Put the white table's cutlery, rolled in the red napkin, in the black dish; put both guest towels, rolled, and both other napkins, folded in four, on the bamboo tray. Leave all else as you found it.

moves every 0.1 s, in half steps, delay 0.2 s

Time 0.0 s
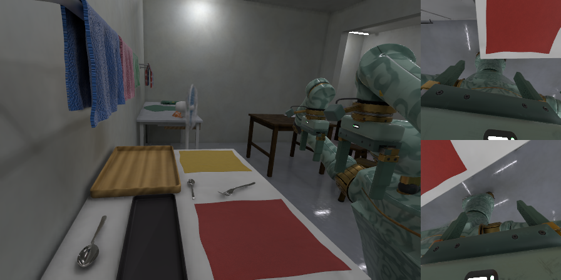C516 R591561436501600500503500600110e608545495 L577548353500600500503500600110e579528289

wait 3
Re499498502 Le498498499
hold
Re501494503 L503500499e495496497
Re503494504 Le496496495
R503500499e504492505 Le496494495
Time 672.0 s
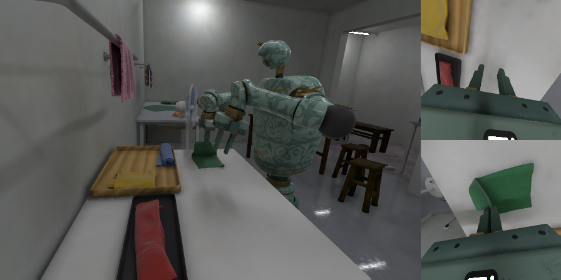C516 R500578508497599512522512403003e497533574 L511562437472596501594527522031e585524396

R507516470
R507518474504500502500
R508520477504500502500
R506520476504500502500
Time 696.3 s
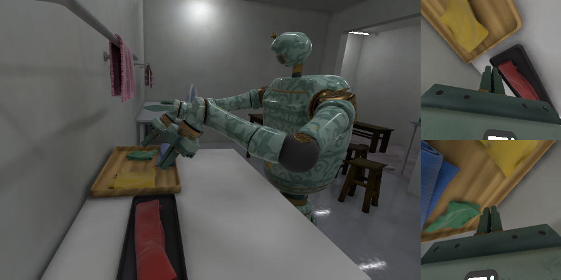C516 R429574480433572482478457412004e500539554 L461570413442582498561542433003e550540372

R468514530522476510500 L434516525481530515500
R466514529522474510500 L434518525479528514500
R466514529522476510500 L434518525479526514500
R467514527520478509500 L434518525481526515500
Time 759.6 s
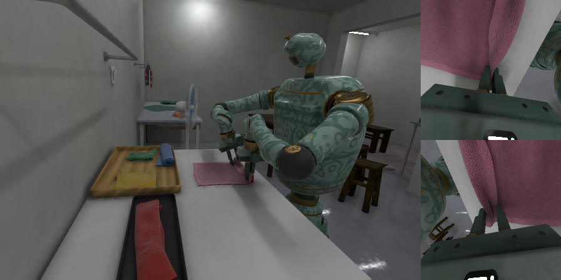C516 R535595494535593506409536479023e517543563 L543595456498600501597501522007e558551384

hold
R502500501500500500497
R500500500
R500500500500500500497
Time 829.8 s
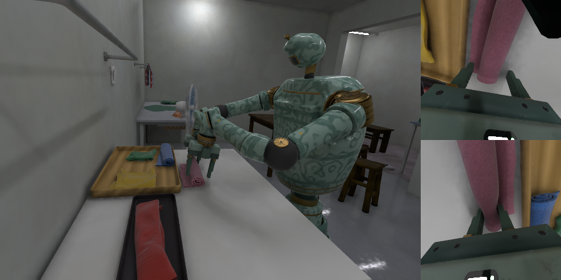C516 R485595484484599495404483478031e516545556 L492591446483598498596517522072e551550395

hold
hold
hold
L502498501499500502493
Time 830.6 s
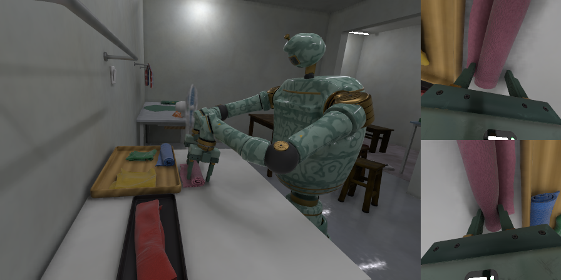C516 R485595484484599494404483478031e516545556 L492594446481598497596519522059e552551394

L500498500497500510500
L500498500499500506500
L500498500500500504500
hold
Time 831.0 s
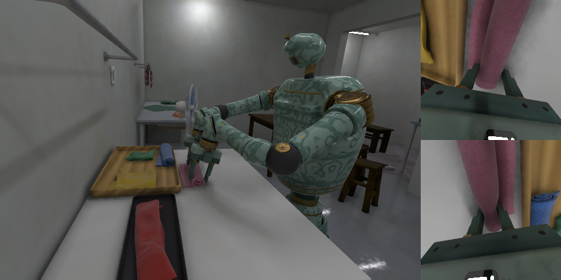C516 R485595484484599494404483478031e516545556 L492594446474597496594526522052e553552393

L503500499
hold
hold
hold
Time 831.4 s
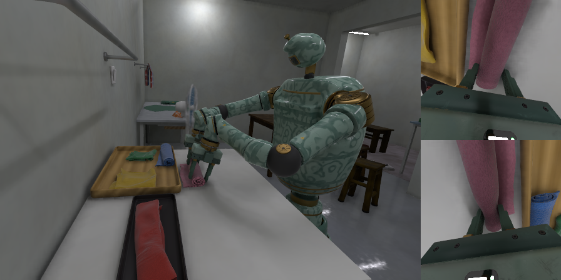C516 R485595484484599494404483478031e516545556 L492594446473596496594527522052e553552393

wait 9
L500498500500500500497
hold
L500500500499500502497
hold
L502500501500500500497
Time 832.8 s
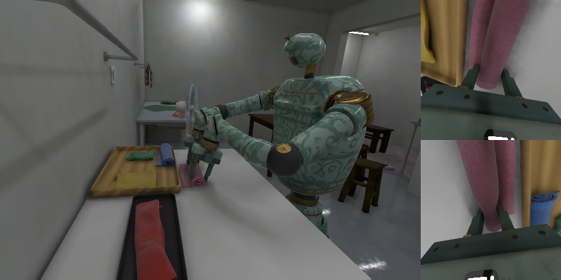C516 R485595484484599495404483478031e516545556 L492594445473596495594527522047e553552393

hold
L500498500500500500497
hold
L502498501500500500497
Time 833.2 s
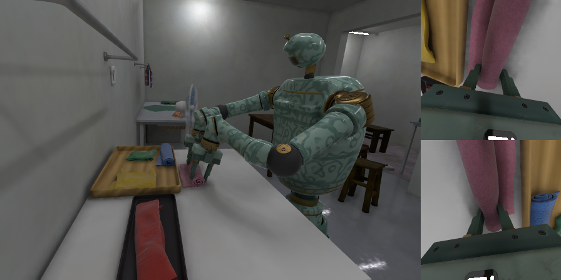C516 R485595484484599494404483478031e516545556 L492594446473596495594528522041e553552393

L502500501
L502500501500502500497
hold
L501498498500500500497
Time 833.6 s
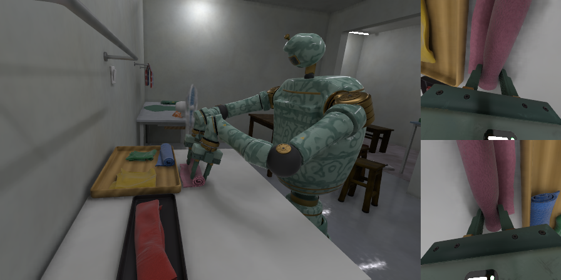C516 R485595484484599494404483478031e516545556 L492594446473596495594528522036e553552393

hold
L500500500500500500497
hold
hold
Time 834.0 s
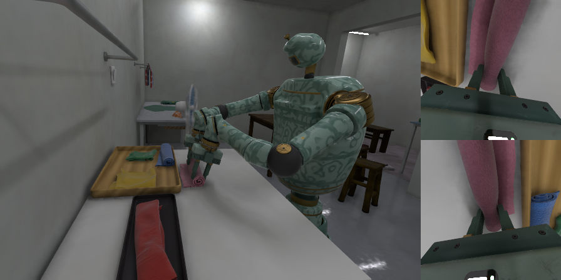C516 R485595484484599494404483478031e516545556 L492594445473596495594528521030e553552393

hold
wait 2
L500502500e503508504
hold
hold
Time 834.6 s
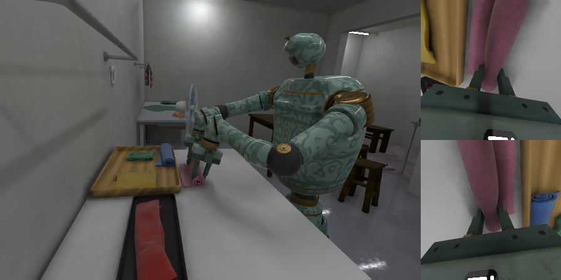C516 R485595484484599494404483478031e516545556 L492594446473596496594528521030e553553393

hold
L500502500
hold
hold
hold
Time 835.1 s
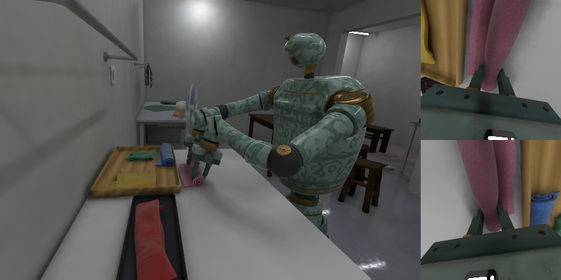C516 R485595484484599494404483478031e516545556 L492594446473596496594528521030e553554394

R508498502502500496500 L511498501501500494500
R517498502503500490500 L519498503502500488500
R527496505502500483500 L528498506505500482500
R533494507504500480500 L536496508506500476500
R536494508505500478500 L539496508505498473500
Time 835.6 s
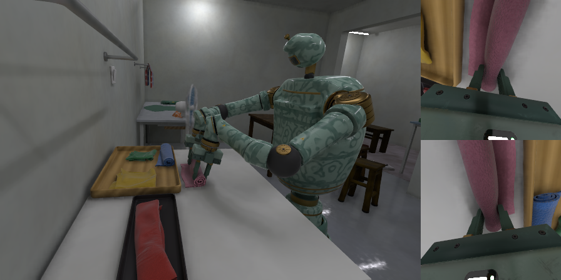C516 R487595484489599496403488478031e515544556 L494594446479598497595522521030e553552393

R536496508504500475500 L539496508506498472500
R538496509504500475500 L541496509506500472500
R539496508506500476500 L540496510506500472500
R537496507506500476500 L538496509505500471500
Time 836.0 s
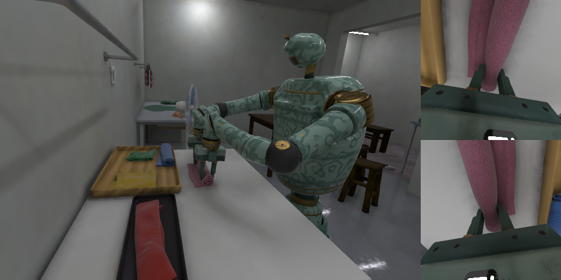C516 R495594487506600499403506478031e515541556 L503593448498600502597501523030e551549393

R537496507505500473500 L539496508506500469500
R539496508505500473500 L539496508507500470500
R538496509504500475500 L541498509506500472500
R538496509504500475500 L540496510506500472500
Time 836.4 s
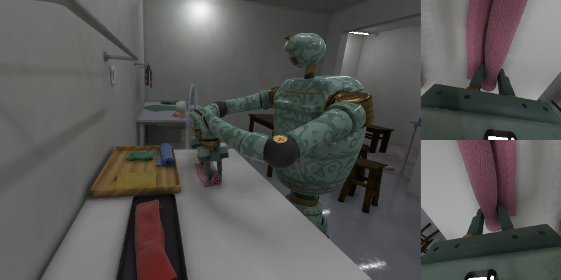C516 R503593488524597504406525478031e514539555 L511593450520598506595479522030e550546394

R536496508506500476500 L538496509506500472500
R537498507506500476500 L539496508505500473500
R537498507506500476500 L539496508505500473500
R538498509504500475500 L538496509507500474500
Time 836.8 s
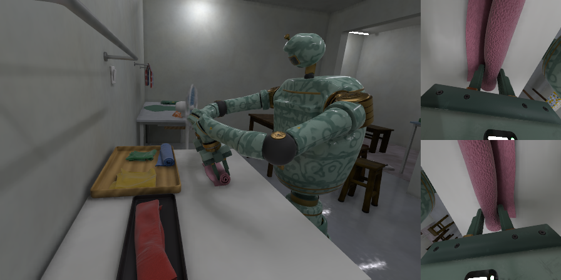C516 R511593490542591508412542480031e514539554 L519592452541591511589458520030e549544395

R536496508504500477500 L536496508506500476500
R528498506505500482500 L529498505503500481500
R520498504503500486500 L520498504502500488500e504508502
R512498502 L512498502
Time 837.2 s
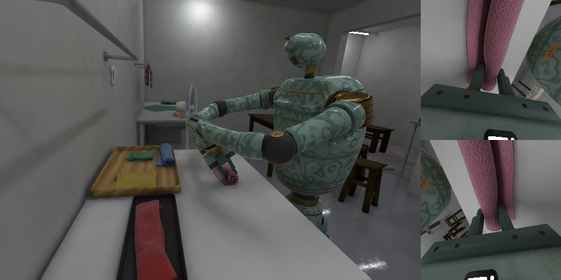C516 R519592492556582511420558482031e514539553 L527592454556581514579442518030e548544395

hold
hold
R500500500
hold
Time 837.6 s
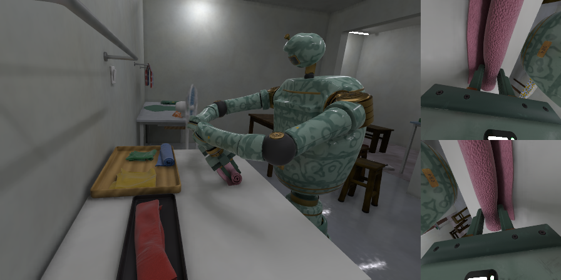C516 R520592492560579512423561482031e514539553 L529592454559579515577439517030e549545395

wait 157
R496498498499500506511 L497498501499500506512
R492496498498500512500 L494498499498500512500
R489496499496500520500e503504515 L490496497496500520500
R486496497495500527500 L486496497495500527500
R484494496493500530500 L485494499494500528500
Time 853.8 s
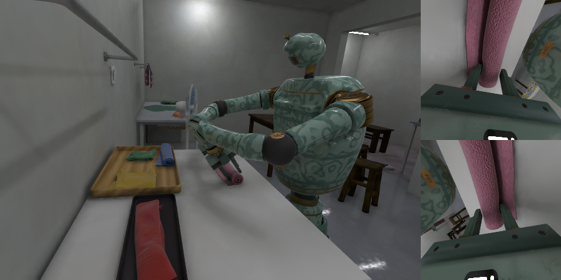C516 R519592492555583511419556481042e514539555 L528592454554583514581444518042e549545394

R484492496493500530500 L486494497493500530500
R486494497494500531500 L486494497493500530500
R486492497494500528500 L488492498494500528500
R488492498495500527500 L488494498495500527500
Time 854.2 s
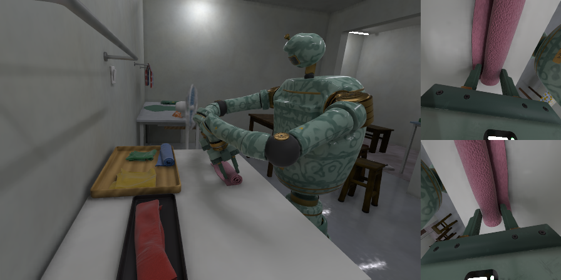C516 R516591491535593506409536479042e514538559 L525590453534593509591464521042e551544391

R488494498496500525500 L486494497496500525500
R486496497497500519500 L486496497497500519500
R484496496497500514500 L484496496497500514500
R484498496496500511500 L484498496496500511500e502508501
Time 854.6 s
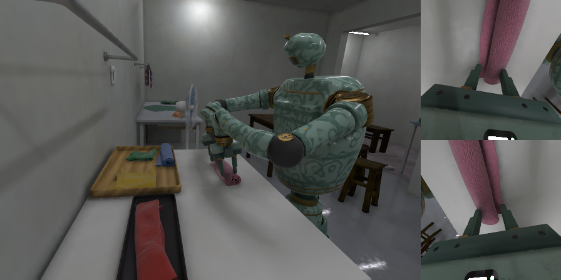C516 R513590490516599502404516478042e515538561 L522589452516599506596484522042e552544389

R486498497497500510500 L484498496496500511500
R489498499498500508500 L488498498498500508500
R491498500499500506500 L491498500499500506500
R496498500500500504500 L496498500
